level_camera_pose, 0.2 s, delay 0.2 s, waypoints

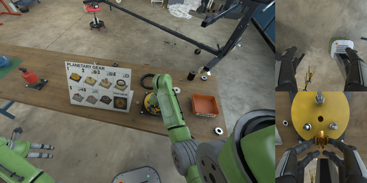R 114 679 376, 0 100 0, 98 0 -22, 32, tips 18 -24 147, 18 24 147, -18 11 143, -18 -11 143. L -479 631 104, 0 100 0, 97 0 23, 126, tips 18 74 147, 18 -74 147, -18 -74 147, -18 74 147. Base. Head -13 53. Camera 758, 0 80 61, 100 0 0
R528670344500600500598500478032t500500500i500500500m500500500r500500500 L380658276500600500597500523126t500500500i500500500m500500500r500500500 B500500500 E500500

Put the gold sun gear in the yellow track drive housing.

R528672344500600500598500479018t500504499i500494499m500508502r500492502 E503500
